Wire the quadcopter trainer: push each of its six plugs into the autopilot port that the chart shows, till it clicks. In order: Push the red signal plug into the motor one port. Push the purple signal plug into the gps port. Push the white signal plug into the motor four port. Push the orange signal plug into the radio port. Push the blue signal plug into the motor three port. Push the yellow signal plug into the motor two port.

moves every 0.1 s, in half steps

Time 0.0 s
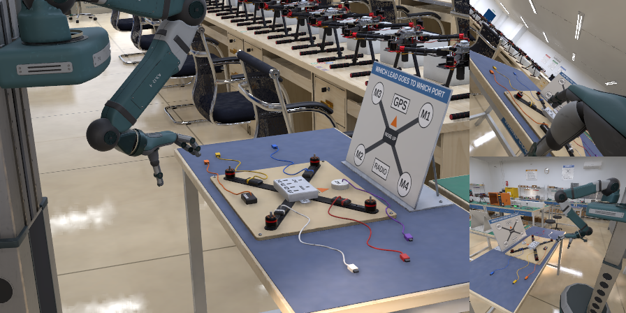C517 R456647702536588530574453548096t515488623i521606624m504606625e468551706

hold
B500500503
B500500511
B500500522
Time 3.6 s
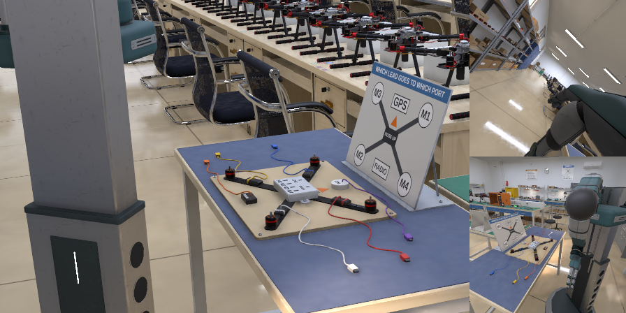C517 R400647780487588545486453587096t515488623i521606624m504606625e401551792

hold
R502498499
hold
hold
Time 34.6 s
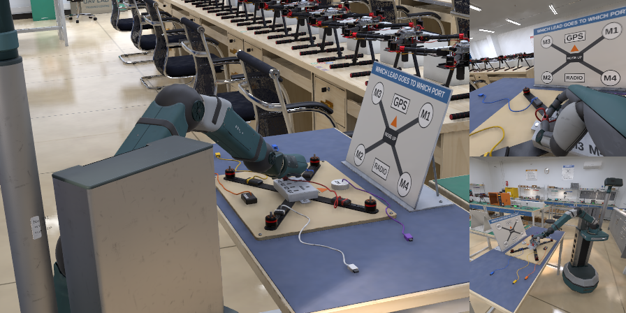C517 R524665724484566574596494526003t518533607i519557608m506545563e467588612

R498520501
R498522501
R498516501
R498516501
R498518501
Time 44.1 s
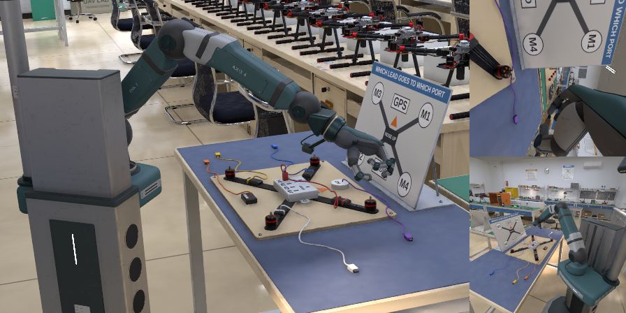C517 R572646654523569432596497529013t517527607i517567608m506543574e462570714

hold
hold
hold
hold
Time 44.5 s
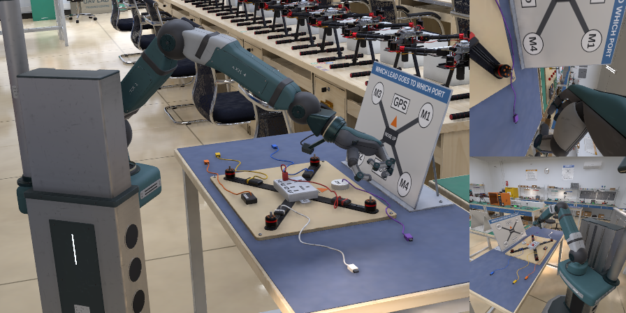C517 R572646653523569432596497529013t517527607i517567608m506543574e462570713

hold
hold
hold
R514522488503502500500 B500500500
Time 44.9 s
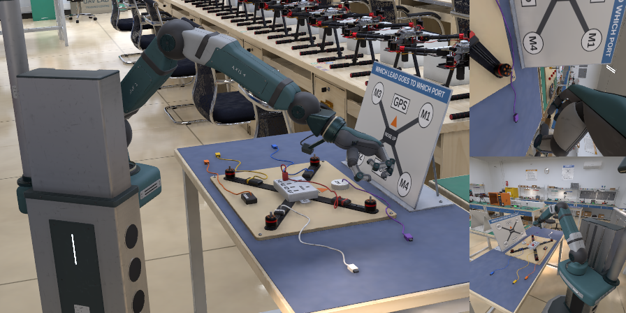C517 R572646653523569432596497529013t517527607i517567608m506543574e461570713

R526544475504504502500
R537564466505506503500
R540570463507506502500
R541572462506506500500
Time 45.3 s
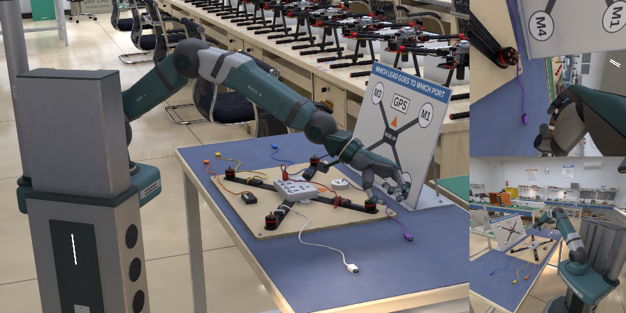C517 R580660645518573435597498524013t517527607i517567608m506543574e470581708

R540570463506506500500
R534558469506504500500
R524542479503504500500
R512522490
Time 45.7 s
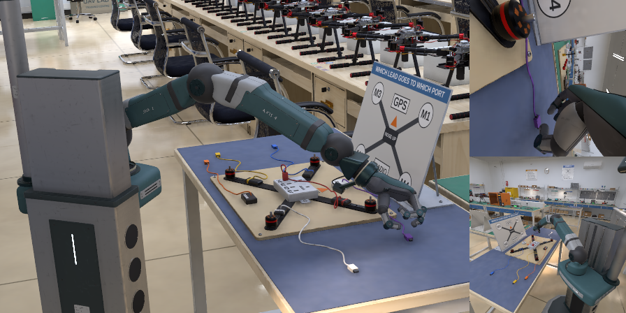C517 R586672639515576437598498521013t517527607i517567608m506543574e478596702

hold
hold
R501498502500500500500
hold
R500500500
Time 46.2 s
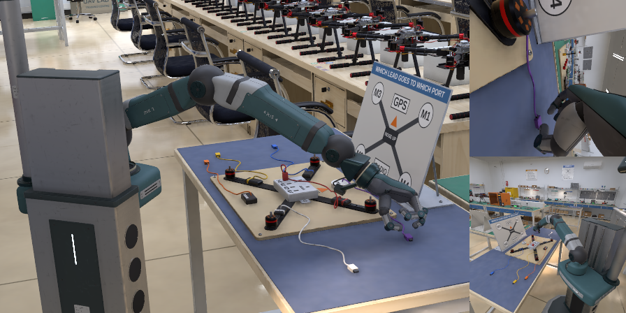C517 R586672639516576436598497521013t517527607i517567608m506543574e478597702

R500502500
R502508496
R502516493
R500524494
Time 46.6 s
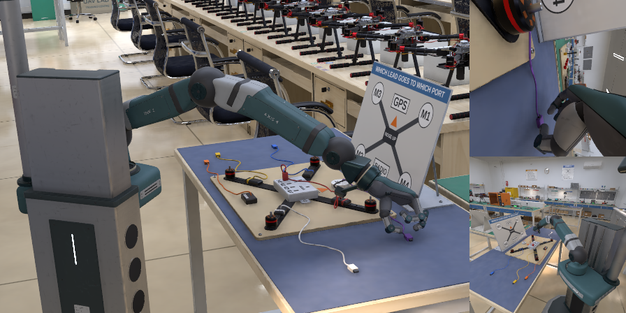C517 R587674638515576436598498521013t517527607i517567608m506543574e479599702

R500526497
R500518500
hold
hold
Rt501504501i500495500
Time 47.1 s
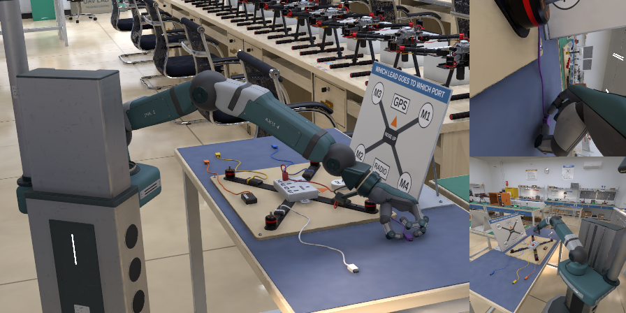C517 R587677638516575436598497521012t516528606i517567608m506543574e480600701

Ri501495500
hold
Rt501503500i500495500
Ri500495500
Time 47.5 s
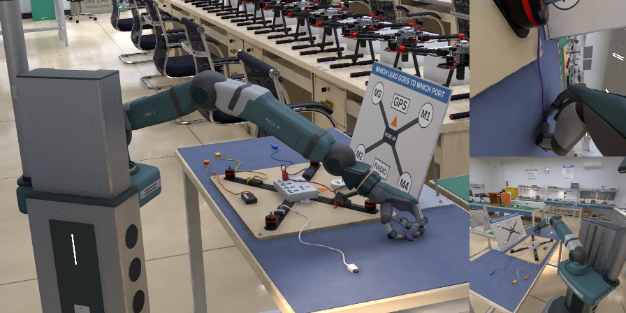C517 R587677638516575436598497521006t516532606i518562608m506543574e480600701

Ri500495500
Rt501502500i501495500
Rt501503500i501495500
Rt501499500i500499500
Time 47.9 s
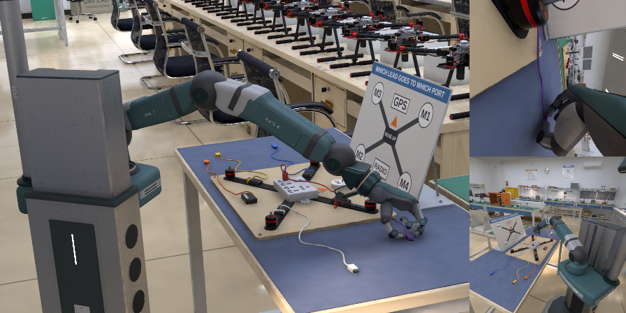C517 R587676638516575436598497521003t517533607i518560608m506543574e480600701

Rt501501499i501497498m500500499
Rt501504497i501495496m500500497
Rt501506497i501493496
Rm500500497
Ri501493498m500500497
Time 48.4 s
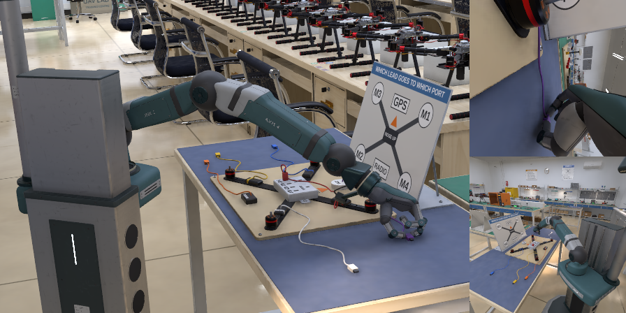C517 R587677638516575436598497521002t517534606i518559607m507543570e480600701

Rm500500497
Rm500500497
hold
Rt502508496i502492496m500500497
R498500501t503513493i503487493m500500497
R498492501t503516491i503484491
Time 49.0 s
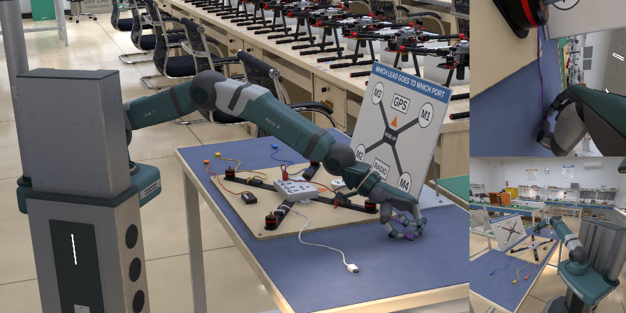C517 R587676638516576436598497521002t518534606i520558607m507543566e479600701

R497484505t502517491i501484491m500501498
R496474511503500500500i499484490m500501498
R493454519510504502500t502514493i500487492
R491440526520510504500t503510495i501490494m500501498
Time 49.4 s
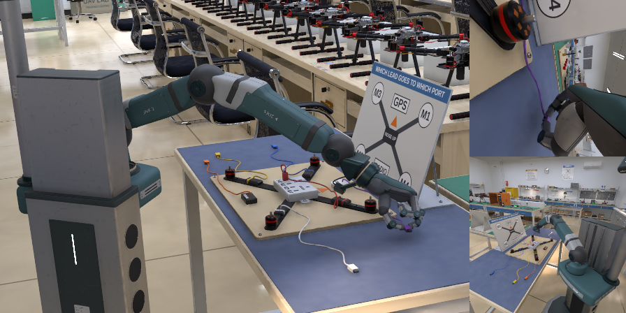C517 R586671641514578439598497520002t516534606i519558608m507544563e478595703

R489430528532520504500t503509496i501491495
R488428523542530503500t502508496
R489434518544536502500t502510495i500490495
R490440516543540501500t502512494i502489494
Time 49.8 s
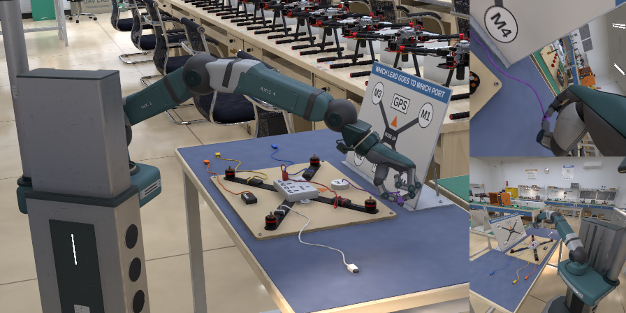C517 R583656647503592461600496499003t518534607i518558608m507545562e476590704

R490448513540542497500t502511494i502490494
R491452511537544494500t501508496i501492496
R492458509536544490500
R494462508534544487500
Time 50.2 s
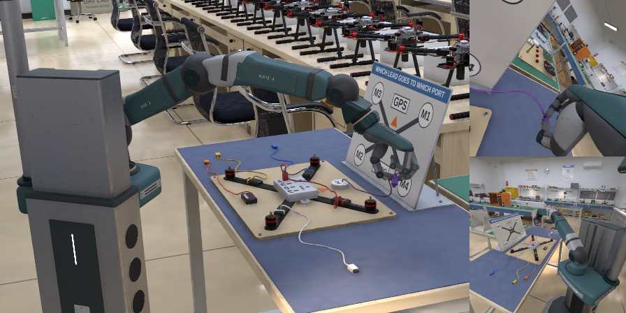C517 R581646651499599489594497466003t518533607i518558608m507545562e475589704

R492466506531544484500t502510495i502491495
R492468506530544482500t501509496i501492496
R492470506530544480500
R492472506527544477500
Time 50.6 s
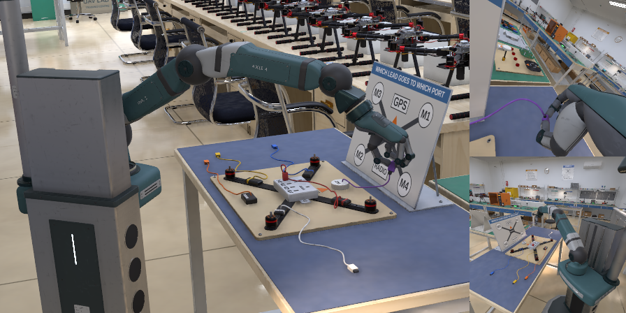C517 R580639653512599510577497436003t518533607i518558608m507545562e471584705

R493474504526542472500
R493476504527542469500
R494478505524538466500
R495480504521536463500
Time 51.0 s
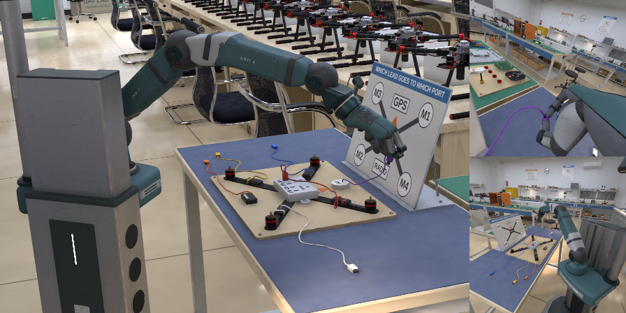C517 R580634654535591520556497417003t518533607i518558608m507545562e465575708

R495484504520532459500
R494488502519528458500
R496490501516522463500
R497494500511516472500
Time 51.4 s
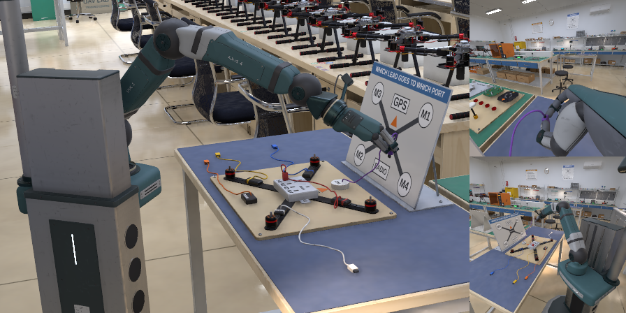C517 R580630655568571520532496405003t518533607i518558608m507545562e459569711

R500500500505508485500
hold
hold
R500498500500500500500
hold
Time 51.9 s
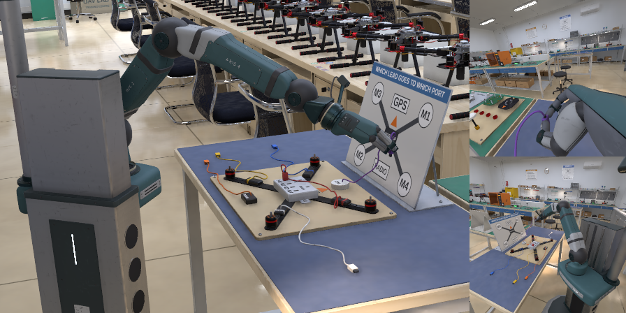C517 R580629655573565520529497404003t518533607i518558608m507545562e459569712

B497500502
B493500506
B487500509
B481500513
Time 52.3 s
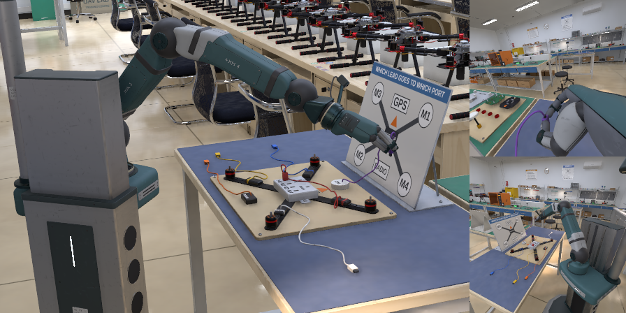C517 R580629655573565521530496405003t518533607i518558608m507545562e458568710

B476500516
B471500520
R500500503 B467499523
B462499528
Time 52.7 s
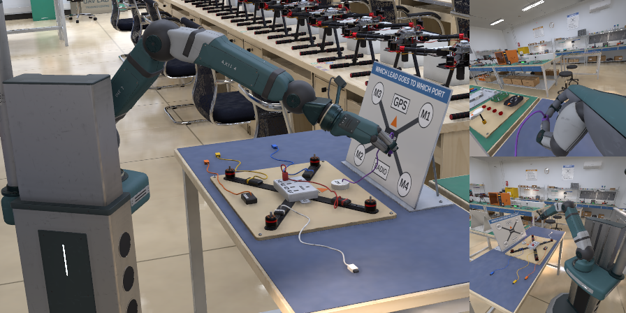C517 R579629655571565526537497407003t518533607i518558608m507545562e454568702

B457499530
B452499533
B448498537
B445498541
